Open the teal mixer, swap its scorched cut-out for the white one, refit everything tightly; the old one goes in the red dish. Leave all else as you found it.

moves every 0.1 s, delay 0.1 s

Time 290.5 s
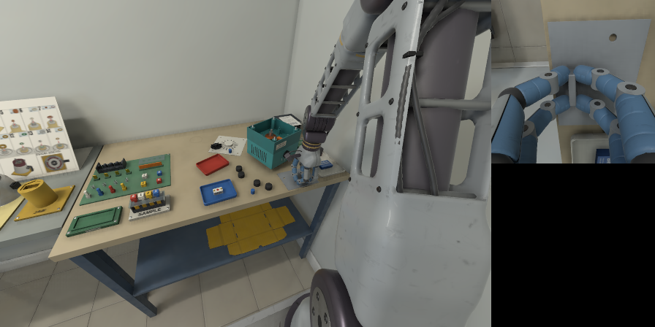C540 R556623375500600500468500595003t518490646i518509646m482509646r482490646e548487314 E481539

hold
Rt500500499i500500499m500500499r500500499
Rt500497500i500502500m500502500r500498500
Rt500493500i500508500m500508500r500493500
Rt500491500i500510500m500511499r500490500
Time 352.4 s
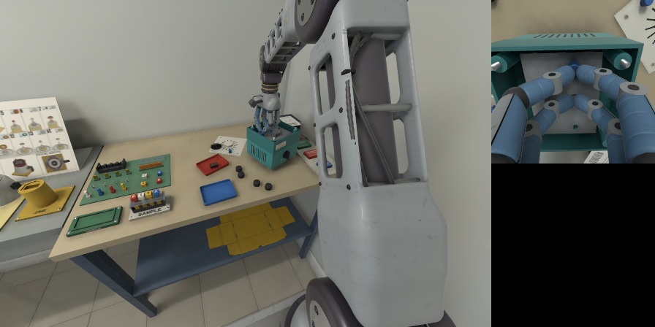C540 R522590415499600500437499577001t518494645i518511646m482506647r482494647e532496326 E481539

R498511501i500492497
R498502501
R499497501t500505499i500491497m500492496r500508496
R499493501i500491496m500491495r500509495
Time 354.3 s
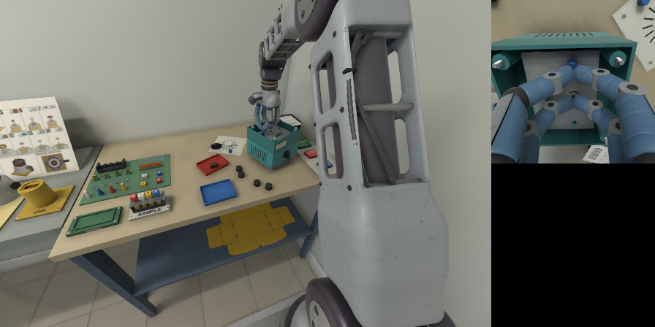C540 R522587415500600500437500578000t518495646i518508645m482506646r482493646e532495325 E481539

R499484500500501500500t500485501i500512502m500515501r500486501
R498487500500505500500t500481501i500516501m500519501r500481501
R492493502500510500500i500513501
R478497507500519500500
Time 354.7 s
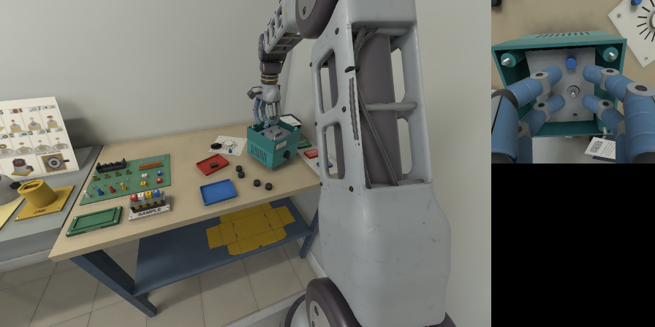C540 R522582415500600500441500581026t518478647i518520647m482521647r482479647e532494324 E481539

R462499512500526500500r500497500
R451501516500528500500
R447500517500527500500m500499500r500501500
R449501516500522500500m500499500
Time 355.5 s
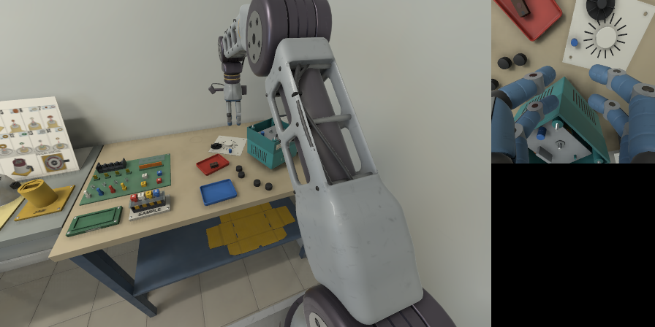C540 R489586426500600500494500600034t518475647i518525647m482525647r482475647e516508335 E481539

R498555501
R500555500
R501548500
R501533500
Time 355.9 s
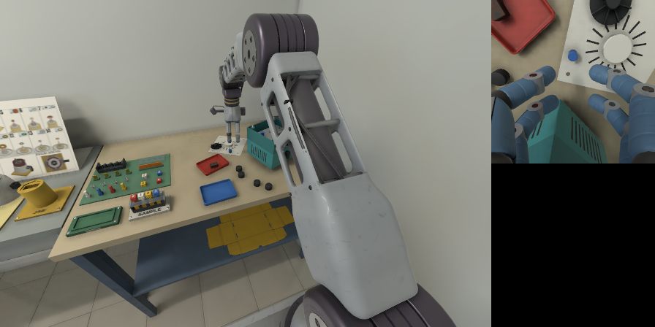C540 R488609426500600500493500600034t518475647i518525647m482525647r482475647e515513340 E481539

R500519500
R500507500
hold
hold
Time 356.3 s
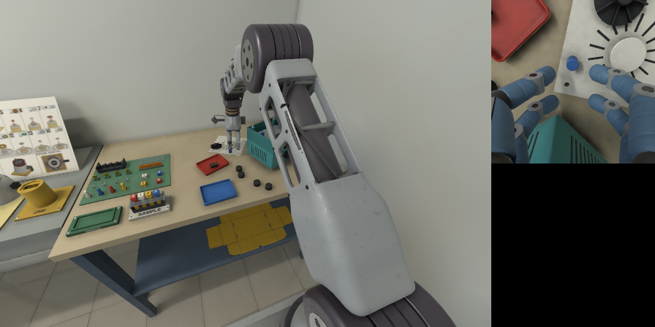C540 R488616426500600500493500600034t518475647i518525647m482525647r482475647e514517342 E481539

hold
R499505499t500503500i500497500m500498500r500502500
R499511499t500505500i500494500m500495500r500505500
R499514500500501499500t500505500
R500513500t500505500i500494500m500495500r500505500
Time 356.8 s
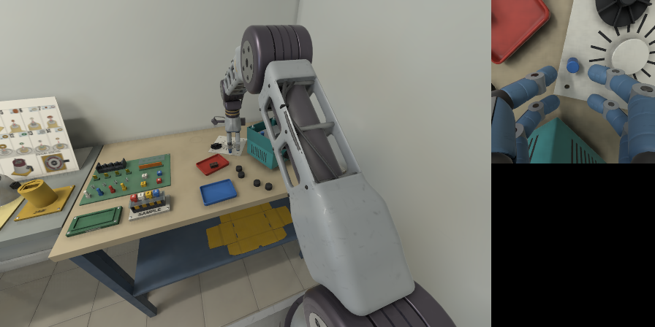C540 R488618426500600500493500600029t518477647i518523647m482523647r482477647e514517342 E481539

R499510500t500505500i500494500m500495500r500505500
R500506500t500505500i500494500m500495500r500505500
R500503500t500505500i500494500m500495500r500505500
Rt500505500i500494500m500495500r500505500
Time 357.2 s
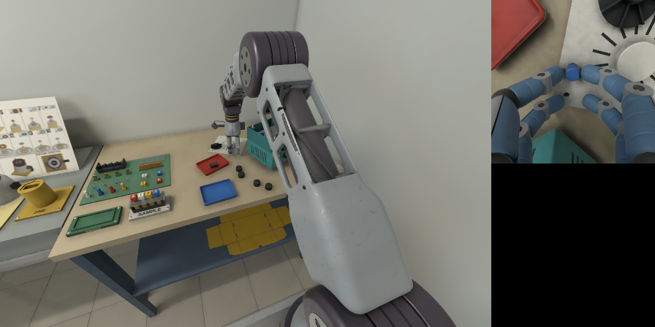C540 R487623426501600500494500600016t518484647i518516647m482517647r482483647e513519343 E481539

Rt500501500i500499500m500495500r500505500
Rm500495500r500505500
Rm500495500r500505500
Ri500499499m500495500r500505500
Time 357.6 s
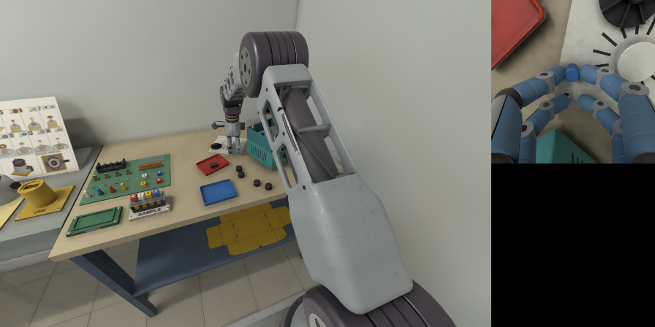C540 R487623426500600500494500600013t518485647i518514648m482512647r482489647e513519343 E481539

Rm500495500r500505500
Rt500504498i500494497m500496498r500504498
Rt500511496i500484494m500488494r500512494
Rt500517492i500476489m500480488r500520488
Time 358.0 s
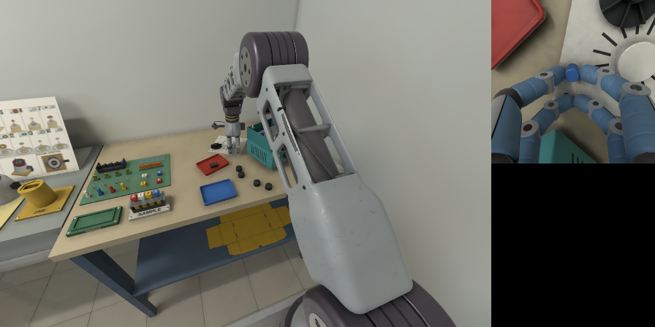C540 R487623426501600500494500600012t518485647i518514647m482507647r482493647e513519343 E481539

Rt500518492i500475488m500478488r500522488
Ri500475488m500479488r500521488
hold
hold
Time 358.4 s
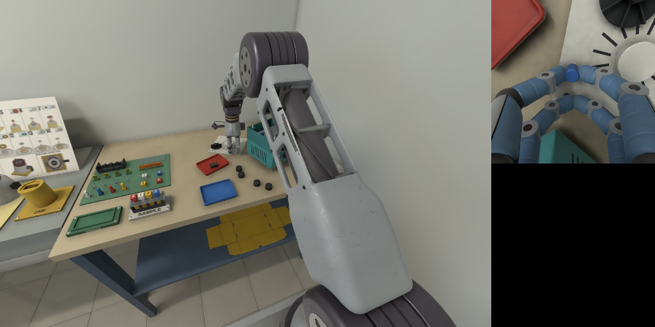C540 R487623426501600500494500600009t518487646i518512646m482505645r482495645e513519344 E481539

R500490500
R500478500
R500461500
R500449500500503500500
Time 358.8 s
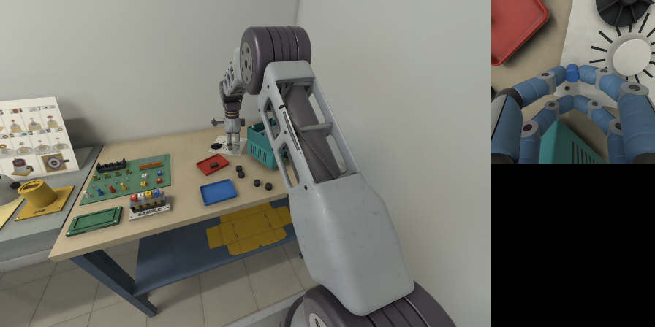C540 R487617426501600500494500600009t518487646i518512646m482505645r482495645e513518342 E481539

R500442500500516500500
R500442500500532500500
R501446500500544500500
R505454500500551500500
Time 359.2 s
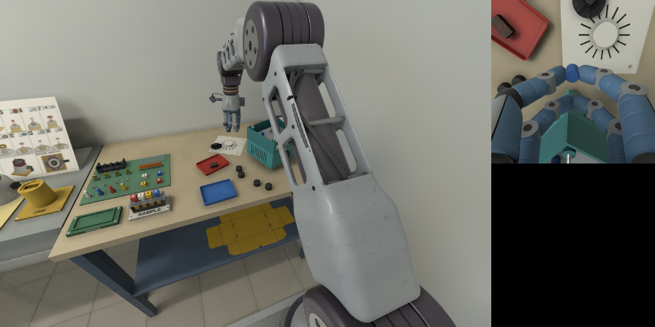C540 R488592426500600501526499596009t518487646i518512646m482505645r482495645e515510337 E481539

R518470500500554500500
R533486500500555500500
R547496500500555501500
R556500500500555500500
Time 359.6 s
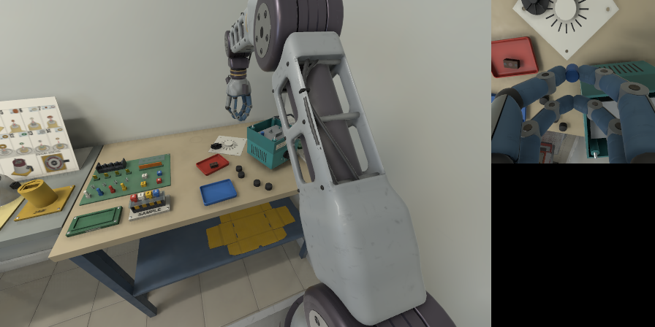C540 R498581426500600500588499548009t518487646i518512646m482505645r482495645e519506334 E481539

R560500500500555500500
R559500500500555500500
R554499500500554500500
R546500500500552500500
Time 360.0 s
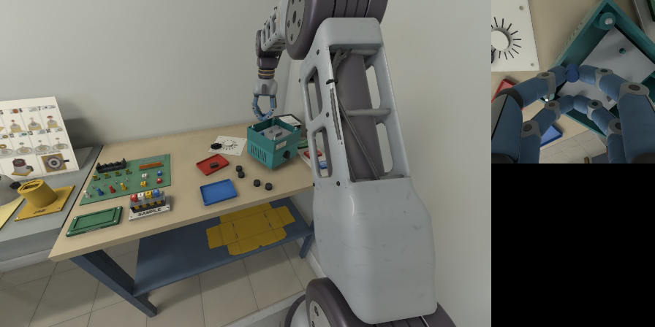C540 R523581426500600500595500469009t518487646i518512646m482505645r482495645e531501332 E481539

R531501500500543499500
R517501500500530499500
R506501500500516500500
R502500500500505500500
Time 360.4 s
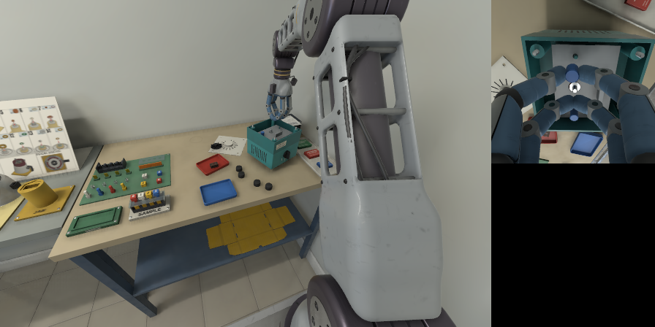C540 R535581425500600500564500423009t518487646i518512646m482505645r482495645e537500332 E481539

hold
hold
R501508499
R502517499
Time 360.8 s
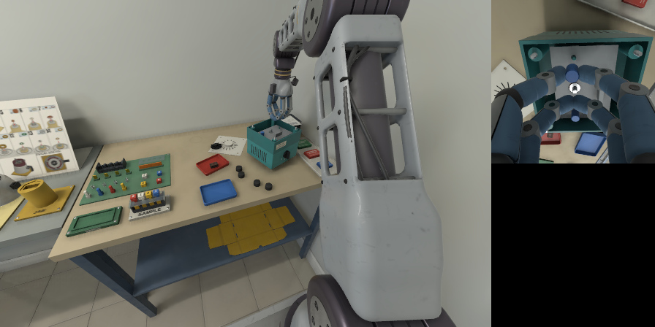C540 R535581425500600500563500422009t518487646i518512646m482505645r482495645e537500332 E481539

R501519500
R500516500
R500512500
R500509500
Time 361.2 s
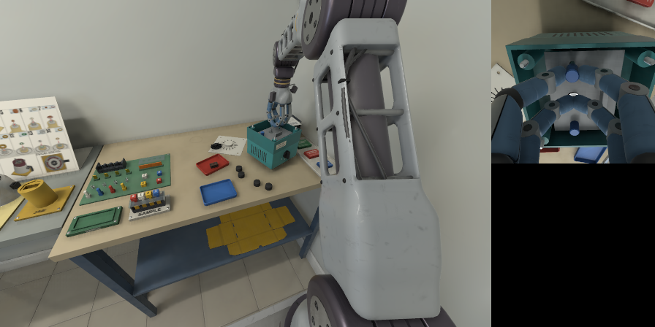C540 R535589425500600500563500422009t518487646i518512646m482505645r482495645e538502333 E481539

R500506500
R500505500
R500504500
hold
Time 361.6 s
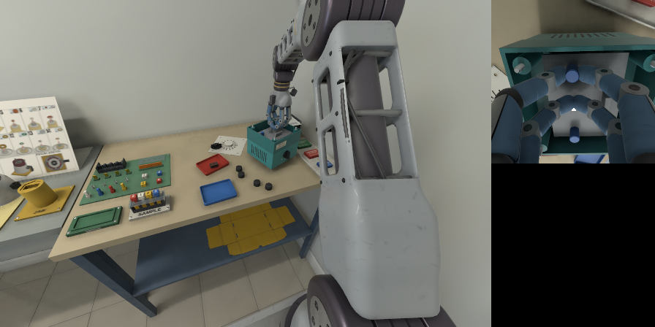C540 R535591425500600500563500422009t518487646i518512646m482505645r482495645e538502334 E481539

R500501500
hold
hold
Rt500513494i500481492m500484492r500516492
Rt500505499i500493498m500494498r500506498
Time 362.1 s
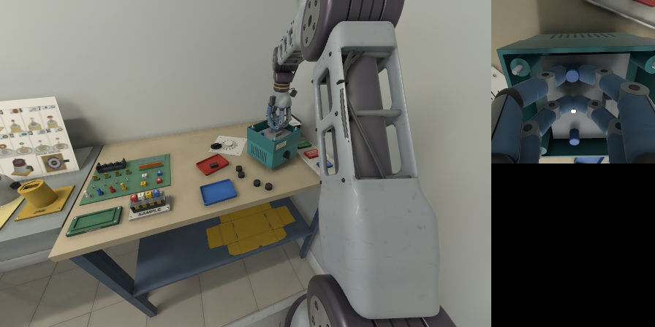C540 R535592425500600500563500422009t518487646i518512646m482505645r482495645e538502334 E481539

Rt500499500i500500499m500501500r500499500
Ri500500499
Rt500499499i500500499
R500499500i500501500m500500499r500500499
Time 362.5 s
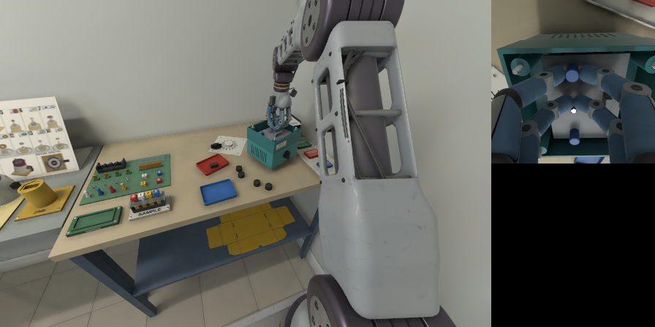C540 R535592425500600500563500422013t518485647i518514646m482507646r482493646e538502334 E481539

R500495500t500497500i500502500m500502500r500498500
R500490500t500495500i500505500m500508500r500492500
R500489500m500510501r500490501
R500492500t500498500i500502500
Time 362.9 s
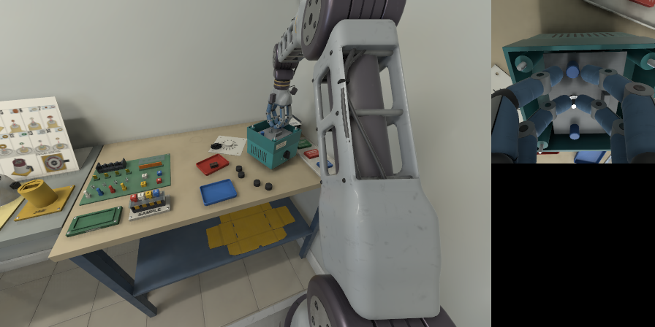C540 R535589425500600500563500422020t518481646i518517646m482511646r482489646e538502333 E481539

R500496500t500501500m500505501r500495501
hold
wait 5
R500501500
hold
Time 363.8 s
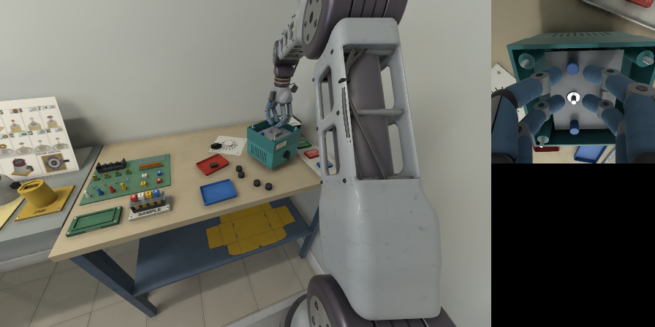C540 R535587425500600500563500422021t518482646i518518646m482518647r482482647e538501333 E481539

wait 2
Rt500503500i500497500m500497500r500503500
Rt500504500i500495500m500495500r500505500
Rt500504500m500495500r500505500
Rt500504500i500495500m500495500r500505500
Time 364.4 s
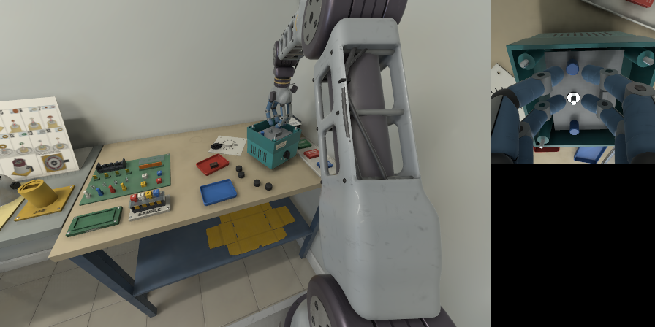C540 R535588425500600500563500422016t518484646i518516647m482516647r482484647e538501333 E481539

Rt500504500i500495500m500495500r500505500
Rt500504500i500495500m500495500r500505500
R500502500t500504500i500495500m500495500r500505500
R500505500t500504500i500495500m500495500r500505500
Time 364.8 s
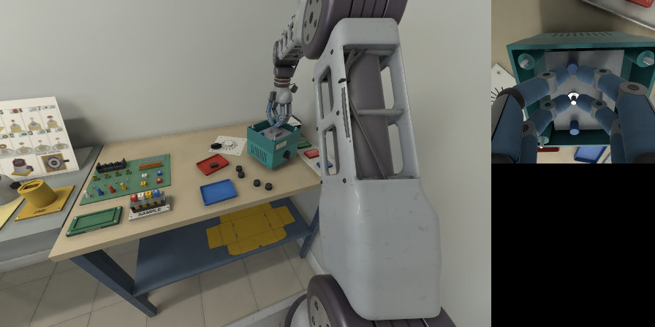C540 R535588425500600500563500422005t518489646i518510647m482510647r482490647e538501333 E481539

R500510500t500504500i500495500m500495500r500504500
R500513500t500504501i500499500
R500518500t500509496i500486494m500486493r500515493
R500522500t500517489i500471483m500472482r500528482
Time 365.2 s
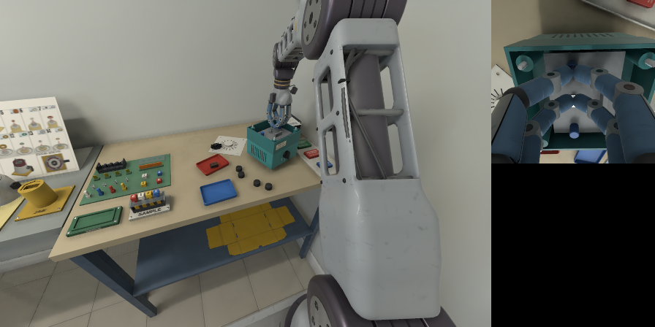C540 R535589426501600501563501422000t518493647i518509647m482507648r482493648e538502333 E481539

R500523500t500524484i500461474m500463472r500538472
R500520500
R500512500r500536473
R500503500m500465474
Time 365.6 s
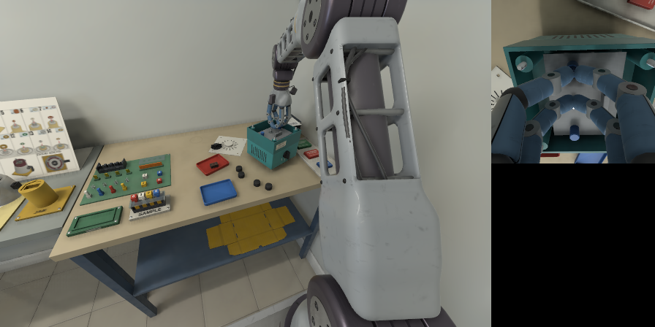C540 R535590426502600503563501422000t518494645i518509645m482504646r482495646e537501333 E481539

R500497500
R500493500
R500493501
hold
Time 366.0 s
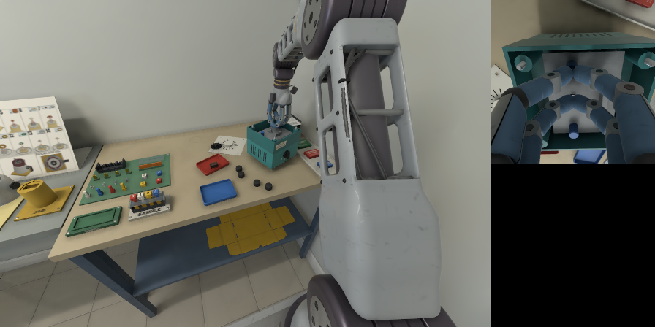C540 R535589425501600500563500422000t518493646i518508647m482504646r482495646e538502333 E481539

Rr500536474
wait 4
Rt500521487r500535474
Rt500515491i500472482m500472481r500528481
Rt500508494i500481489m500481488r500519488
Rt500501498i500491495m500491494r500509494
Rt500496500i500499499m500499498r500501498
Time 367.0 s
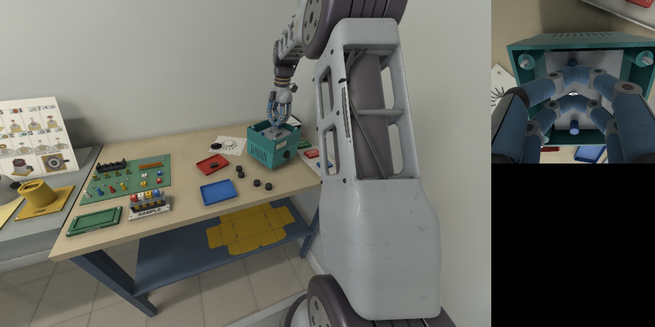C540 R535587425500600500563500422000t518496644i518506646m482505646r482495646e538501333 E481539

R499498500t500496501i500501500m500500499r500501499
R499492500t500490502i500509502m500509501r500492501
R500485500500498500500t500477502i500525502m500524502r500476502
R499486501500490500500t500470501i500533501m500533501r500466501
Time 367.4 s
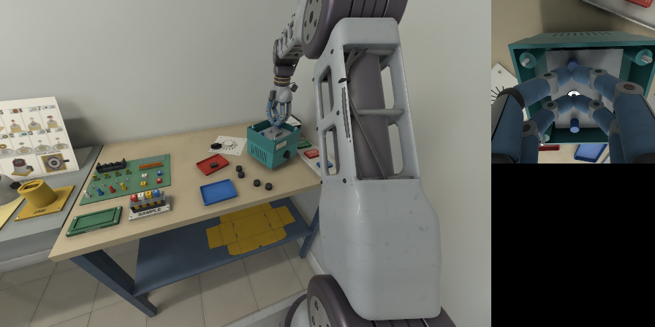C540 R535586425500600500563500422002t518489645i518508646m482508645r482492645e538501332 E481539

R495491501500480500500t500477500i500527500m500527500
R483496503500466500500i500515499
R469499505500454500500
R454501508499448500500m500501500r500499500
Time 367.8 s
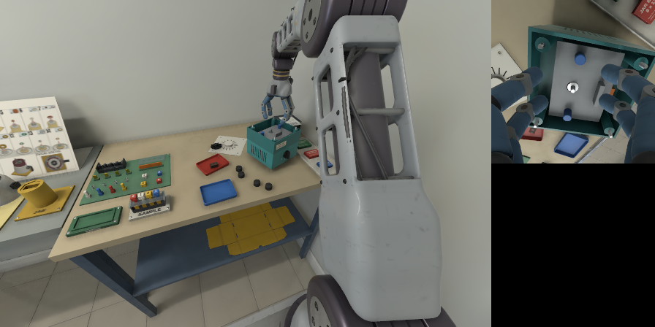C540 R532581426500600501583500444063t518460646i518539647m482539647r482460647e536501332 E481539

R447500509500447500500t500501500i500500499
R443500510500447500500i500499500r500501500
R443500509500448500500
R443504510500448500500m500499500
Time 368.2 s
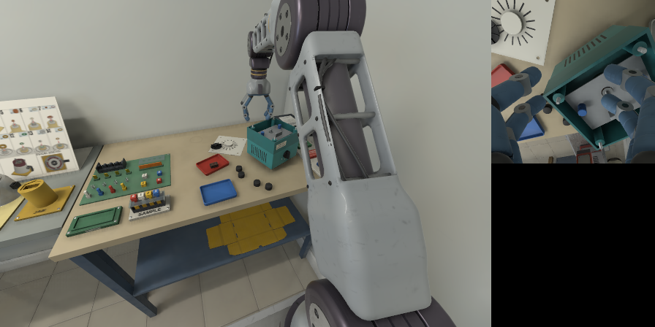C540 R511581430501600500598499519065t518459646i518540646m482541647r482459647e526507337 E481539

R444508510500448501500t500501500i500499500r500501500
R446522509500450501500
R449535508500453501500
R452544508500463500500
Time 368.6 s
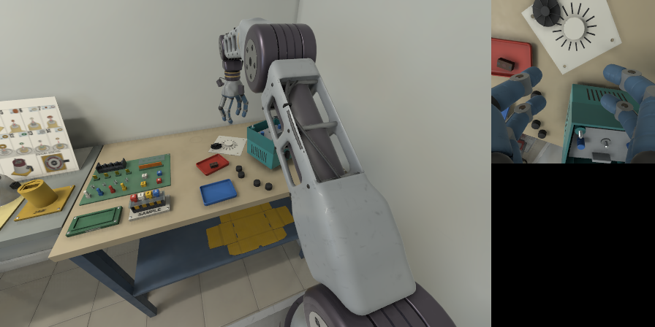C540 R486586434500600500558500582063t518460646i518540647m482540647r482460647e514518343 E481539

R457548508500475500500
R467548506500487500500
R477546504500495501500
R488533502
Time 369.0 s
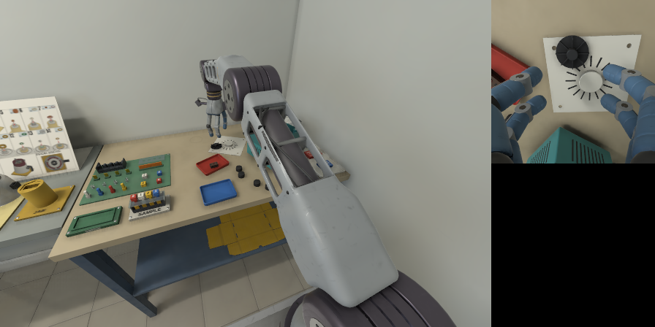C540 R468606437501600499521500598063t518460646i518540647m482540647r482460647e503536349 E481539

R496519501
R500507500
hold
hold
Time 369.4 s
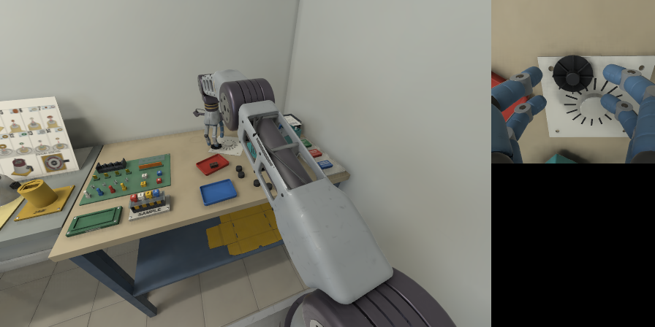C540 R465616437500600500520500598063t518460646i518540647m482540647r482460647e501541351 E481539

hold
R500507501t500502500i500498500m500498500r500502500
R500514501t500505500i500495500m500495500r500505500
R500517500i500495500m500495500r500505500
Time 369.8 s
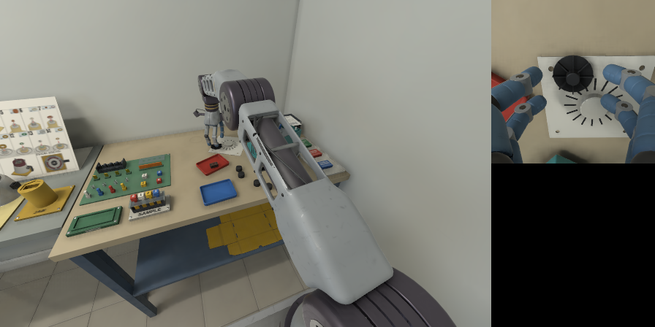C540 R465617437500600500520500598062t518461646i518539647m482540647r482460647e501541351 E481539

R500514500t500501500i500498500m500498500r500502500
R500512500t500508499i500488498m500488498r500512498
R500508500t500501500i500499500m500499500r500501500
Rt500507499i500490498m500490498r500510498
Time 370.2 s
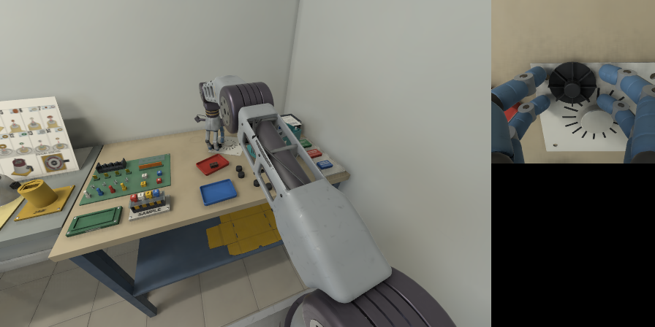C540 R465623437500600500520500598051t518466646i518533646m482534646r482466646e501543351 E481539

R500501500t500497501i500504501m500504501r500496501
Ri500505501
Ri500507501
Rt500502500i500499501m500499501r500501501
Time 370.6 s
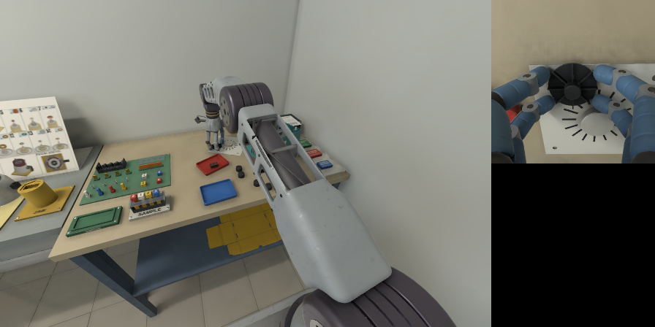C540 R465624437500600500520500598047t518467647i518531646m482531646r482469646e501543352 E481539

Rt500507500i500493500m500494500r500506500
Rt500510500i500489500m500490500r500510500
Rt500505500i500495500m500495500r500505500
Rt500501500i500499500m500499500r500501500
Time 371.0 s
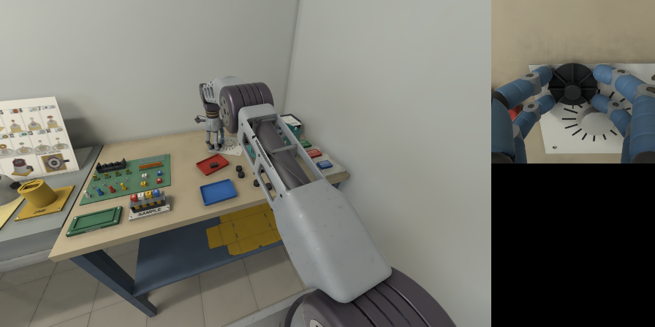C540 R465624438500600500520500598040t518472647i518528647m482528647r482472647e501543352 E481539

Rt500507497i500490497m500491497r500510497
Rt500514495i500481494m500482494r500518494
Rt500518494i500475491m500476491r500524491
Rm500477492r500523492
Rt500516495
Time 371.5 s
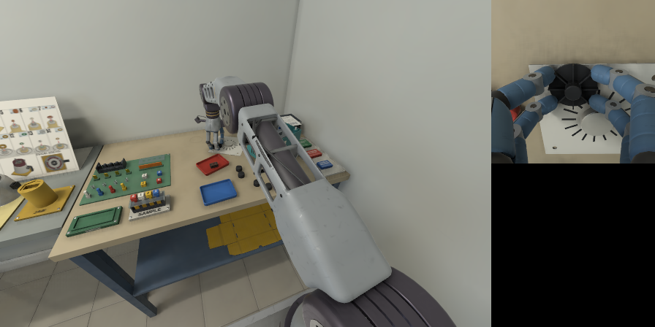C540 R465624438500600500520500598036t518474646i518526646m482526646r482474646e501543352 E481539

Ri500477492r500522493
R500499500
R500491500
R500480500500499500500
R500464500501491500500
R502451499500480500500
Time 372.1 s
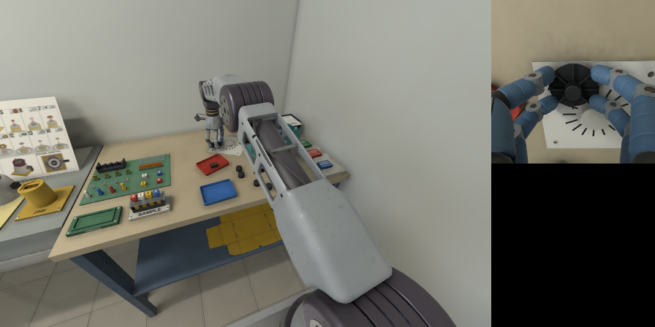C540 R465620437500600500519500598036t518474646i518526646m482526646r482474646e501542351 E481539

R510444497500466500500
R521445495500455500500
R533448491500452499500
R542455488500453499500
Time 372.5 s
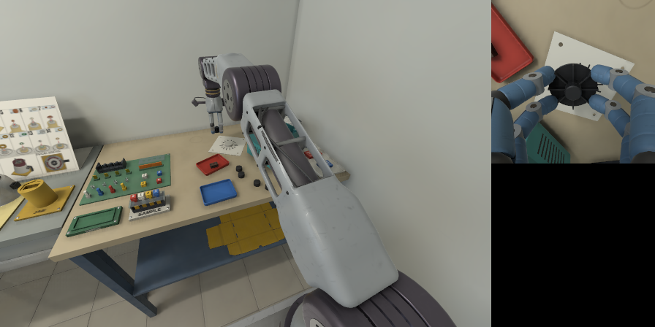C540 R469598436500600500473500596036t518474646i518526646m482526646r482474646e505531348 E481539

R550466486500452500500
R554478485499449500500
R555490485499448499500
R555497485500447499500
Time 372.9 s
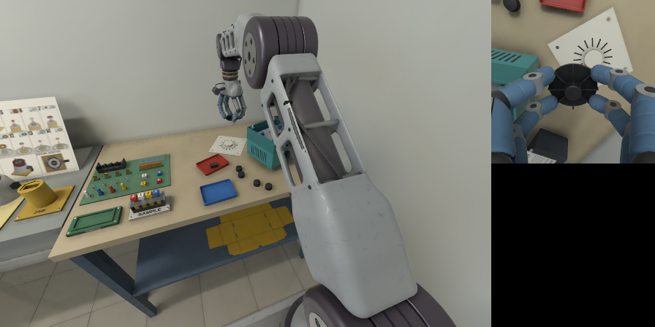C540 R490583431500600500416500554036t518474646i518526646m482526646r482474646e516512339 E481539

R556500485500447500500
R555500485500448500500
R551500486500450499500
R544500488500456499500
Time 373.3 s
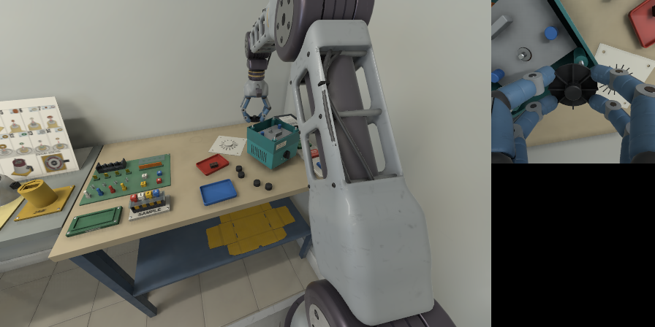C540 R514582424500600501402500480036t518474646i518526646m482526646r482474646e528501331 E481539

R531501491499470499500
R518501495500485500500
R508501498500495500500
hold
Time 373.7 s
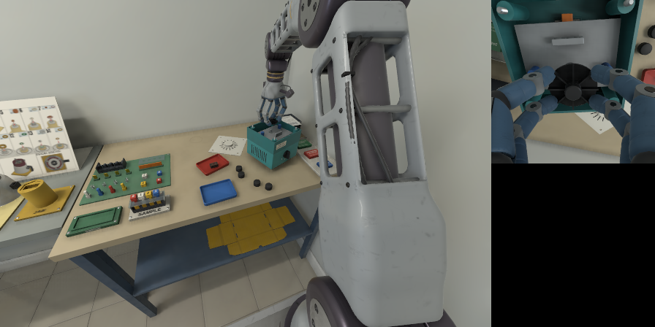C540 R528582420500600500422500438036t518474646i518526646m482526646r482474646e535497327 E481539

hold
R500500500500500499500
R500500500
hold
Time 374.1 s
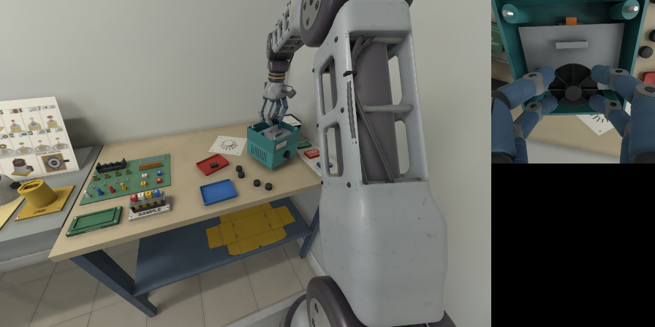C540 R529582420500600500422500437036t518474646i518526646m482526646r482474646e535497327 E481539

R500501500t500519493i501471489m501473490r501527490
R500507501t500530487i501458479m501459480r501541480
R500514501500499501500t500532485i501455475m501456476r501544477
R500517500t499532485
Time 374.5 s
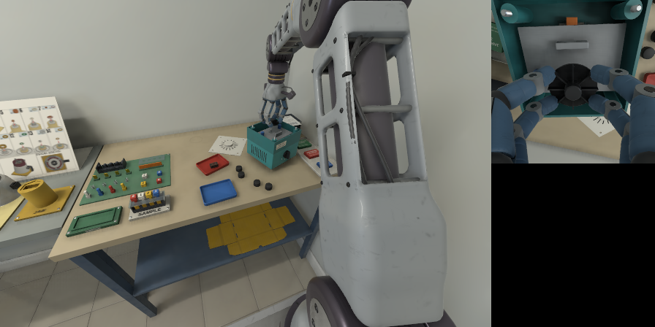C540 R529584420501600500422501437035t519475646i518526646m482525646r482474646e535497328 E481539

R500515500500500500500t499532485i501455475
R500511500i501455475m501456476r501544477
R500507500
R500505500
